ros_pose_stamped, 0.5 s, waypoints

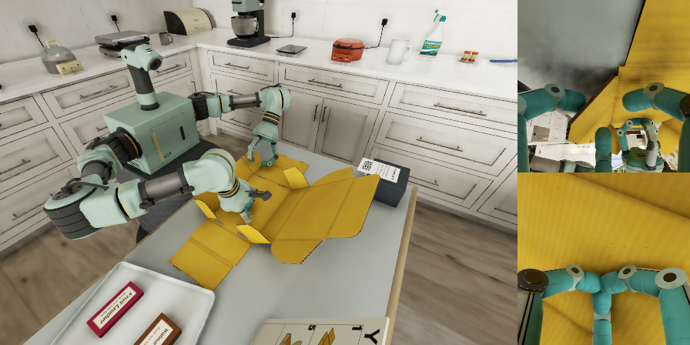R 528 -110 14, 3 40 -92, -18 -90 -40, 0, tips 0 -10 132, 7 1 130, -6 1 130. L 441 73 37, -1 -64 -77, 88 36 -31, 40, tips 0 28 132, 24 -14 133, -24 -14 133. Base. Camera 812 -484 555, -41 64 -64, 84 54 -1
right_pose: {position: {x: 0.5277, y: -0.1100, z: 0.0143}, orientation: {x: -0.975, y: 0.090, z: 0.002, w: 0.204}}
right_gripper: {position: 0.0000}
right_thumb: {thumb_x: 0.0000, thumb_y: -0.0102, thumb_z: 0.1316}
right_index: {index_x: 0.0066, index_y: 0.0009, index_z: 0.1298}
right_middle: {middle_x: -0.0064, middle_y: 0.0014, middle_z: 0.1300}
left_pose: {position: {x: 0.4406, y: 0.0732, z: 0.0367}, orientation: {x: 0.482, y: 0.808, z: -0.294, w: 0.169}}
left_gripper: {position: 0.0399}
left_thumb: {thumb_x: 0.0000, thumb_y: 0.0284, thumb_z: 0.1322}
left_index: {index_x: 0.0240, index_y: -0.0138, index_z: 0.1327}
left_middle: {middle_x: -0.0239, middle_y: -0.0142, middle_z: 0.1326}
base: {forward: 0.0000, left: 0.0000, turn_left: 0.000}

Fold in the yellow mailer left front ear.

right_pose: {position: {x: 0.5272, y: -0.1073, z: 0.0009}, orientation: {x: -0.974, y: 0.089, z: 0.017, w: 0.207}}
right_thumb: {thumb_x: 0.0000, thumb_y: -0.0089, thumb_z: 0.1316}
right_index: {index_x: 0.0085, index_y: 0.0018, index_z: 0.1309}
right_middle: {middle_x: -0.0061, middle_y: 0.0006, middle_z: 0.1305}
left_pose: {position: {x: 0.4542, y: 0.0700, z: 0.0514}, orientation: {x: 0.581, y: 0.739, z: -0.298, w: 0.168}}
left_gripper: {position: 0.0406}
left_thumb: {thumb_x: 0.0000, thumb_y: 0.0293, thumb_z: 0.1317}
left_index: {index_x: 0.0244, index_y: -0.0139, index_z: 0.1332}
left_middle: {middle_x: -0.0241, middle_y: -0.0143, middle_z: 0.1327}
base: {forward: 0.0000, left: 0.0002, turn_left: 0.000}
